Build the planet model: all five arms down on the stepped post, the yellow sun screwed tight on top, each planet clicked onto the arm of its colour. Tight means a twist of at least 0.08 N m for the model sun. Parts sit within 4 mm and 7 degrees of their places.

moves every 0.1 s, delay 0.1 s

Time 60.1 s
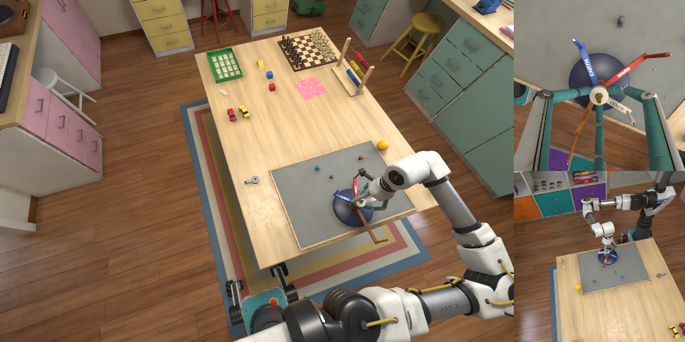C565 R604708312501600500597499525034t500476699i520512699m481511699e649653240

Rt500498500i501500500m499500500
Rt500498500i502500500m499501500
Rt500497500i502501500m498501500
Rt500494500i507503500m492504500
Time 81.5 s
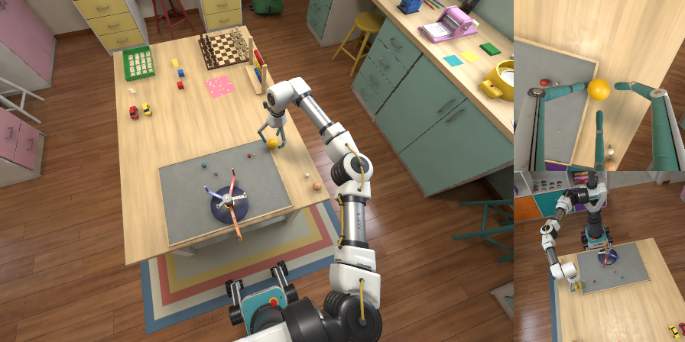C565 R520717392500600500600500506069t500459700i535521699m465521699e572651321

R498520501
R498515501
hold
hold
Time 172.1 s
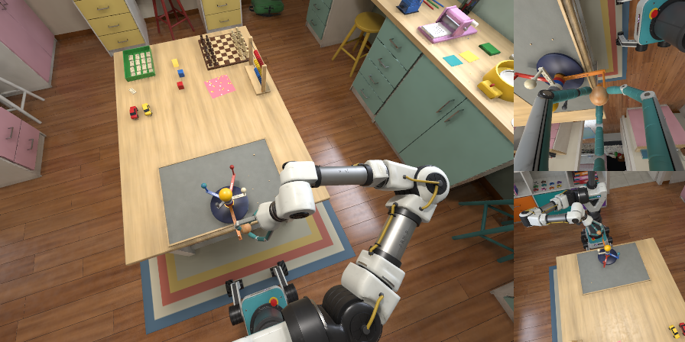C565 R487689282450586492470474408034t500477699i520511699m479512699e608637305

R485507491
R492505496
hold
hold
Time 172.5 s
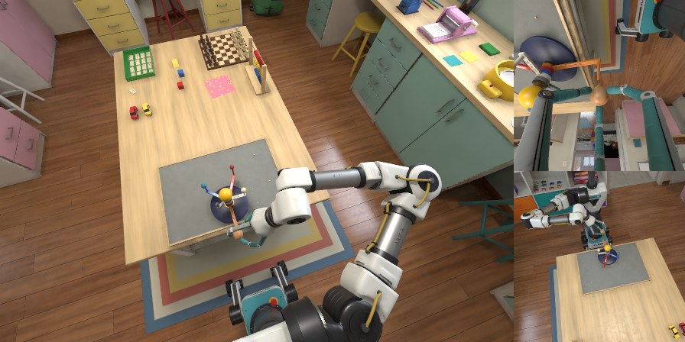C565 R483690279446583490474471408034t500477699i520511699m479512699e607639306

hold
Ri478489492
hold
hold
R500505501501500501500
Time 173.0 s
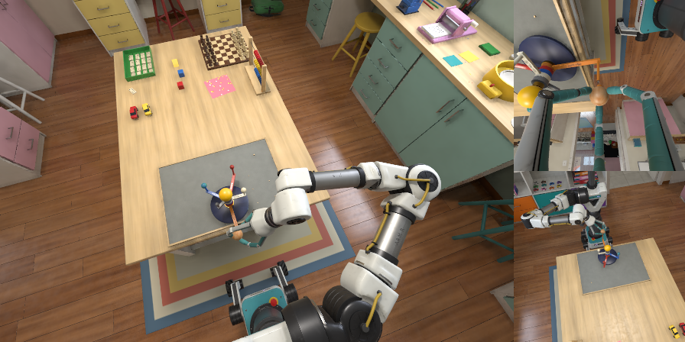C565 R483690279445583490474471408034t500477699i519512699m479512699e607639306

R501508502
R501511501
R500511501
R500511500t500514496i479487492
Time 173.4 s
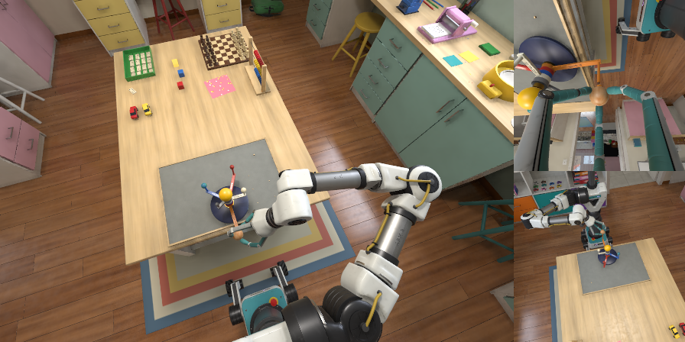C565 R483693279445583491474472408034t500477699i519512699m479512699e609641305

R500511499
R500511499
R499510499
R499504500
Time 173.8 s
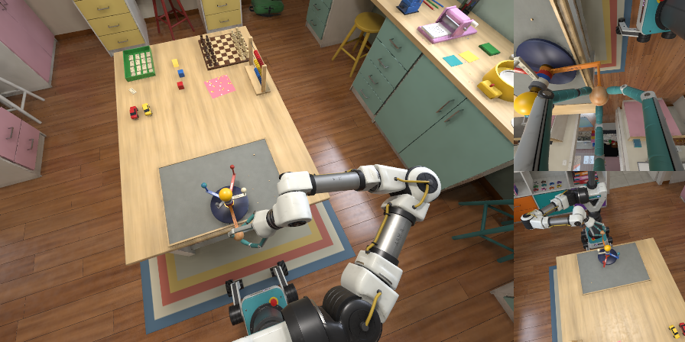C565 R483695279445583490474472408034t500477699i519512699m479512699e609642306

R498498502
R498494503
R498492503
R498493502
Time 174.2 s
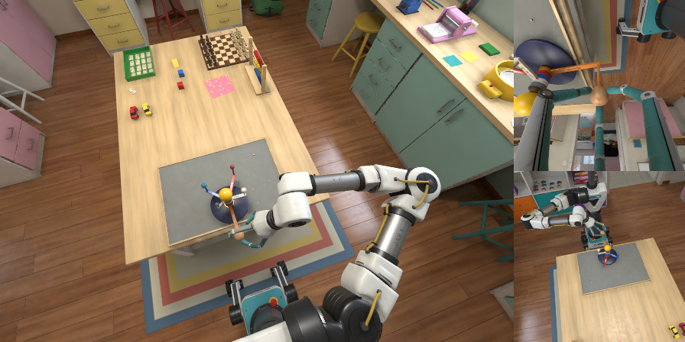C565 R483694279445583491474472408034t500476699i520511699m479512699e609641305

hold
hold
R499499500
hold
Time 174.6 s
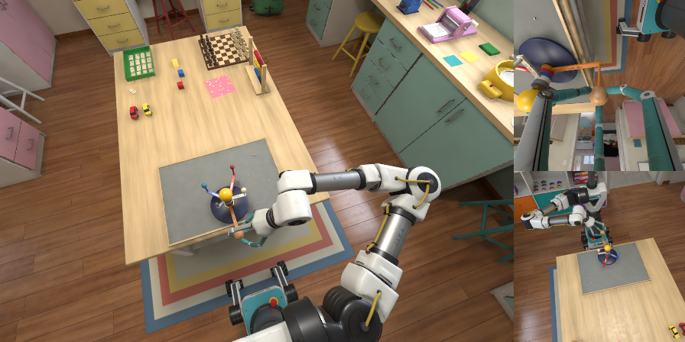C565 R483692279445583491474472408034t500476699i519511699m479511699e609641305

Ri480489492m522489492
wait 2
R499503500t500508498i490495497m511495497
R499505500t500501500i500500501m500500501
Rt500499500i501500500m499500500
R499501501t500498500i501500500m499500500
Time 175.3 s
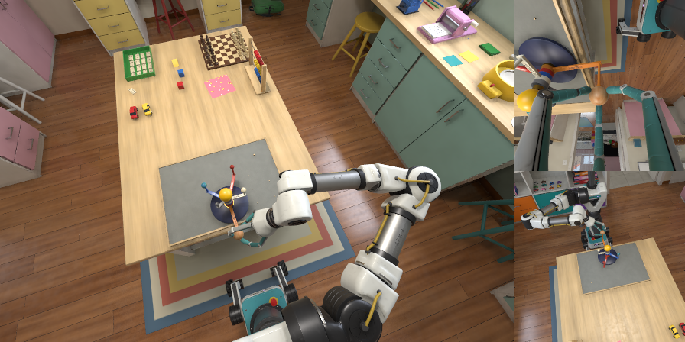C565 R483693279445583490474472408037t500475699i521512700m478512700e609641305

R503490501t500498500i501500499m499500499
R507476501t500497500i502501500m498501500
R514459499t500492500i508505500m493505500e521485483
R520449495t500487500i513508500m488507500e525481478
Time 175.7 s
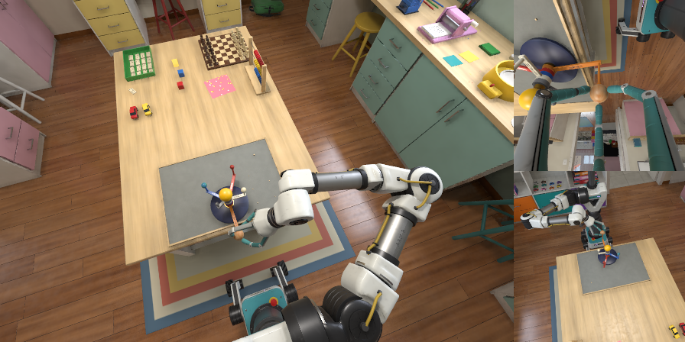C565 R485688279445583491474472408042t500471699i523512700m476513699e611639303

R526444489t500489500i512507500m489507500
R528447484500499500500
R525457484i502502500
R519469486
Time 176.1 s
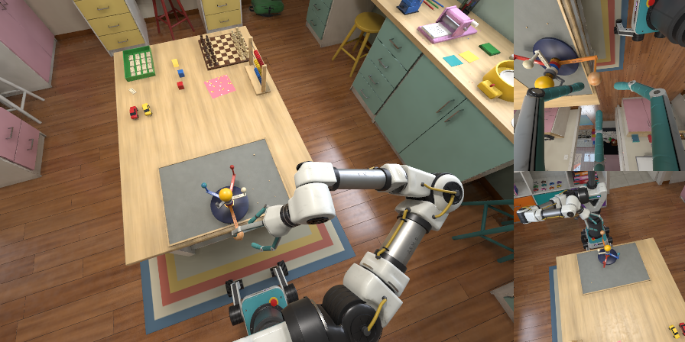C565 R493670276444583491474472408070t500459699i536520700m464521700e618633296

R511483491
hold
hold
R499500501
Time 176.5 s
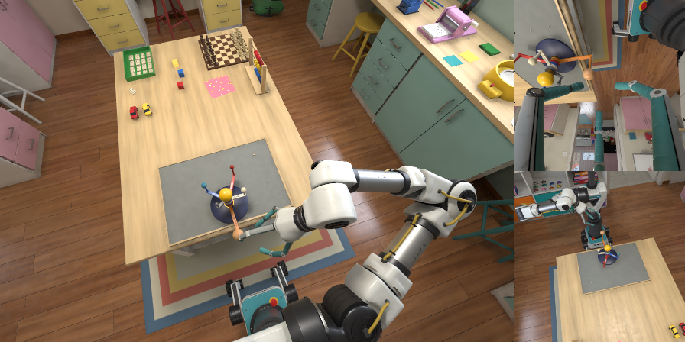C565 R498664272444583491474472407070t500458699i536521700m464521700e620632294

hold
hold
hold
hold
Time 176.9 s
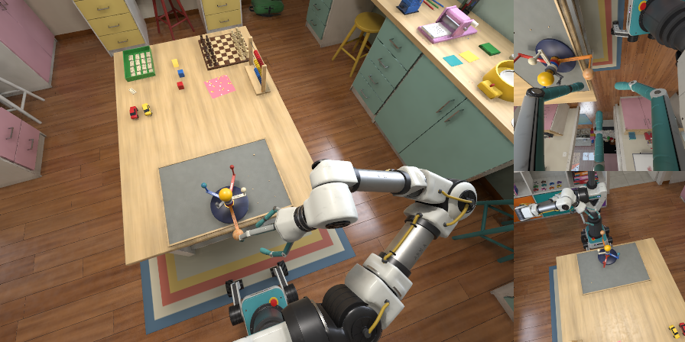C565 R498664272444583490474472407070t500458699i536521700m464521700e620632294

R498501501
hold
hold
hold
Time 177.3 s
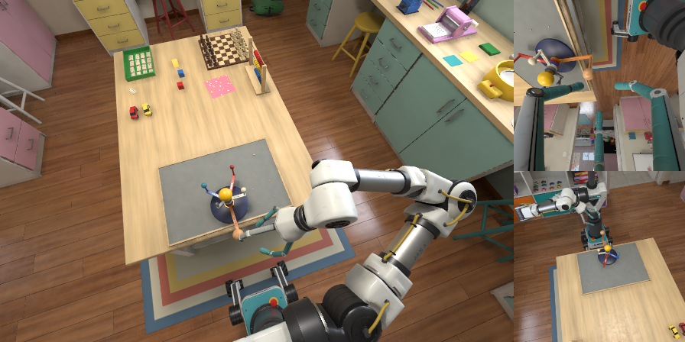C565 R498664273444583490474472407070t500458699i536521700m464521700e620632294

hold
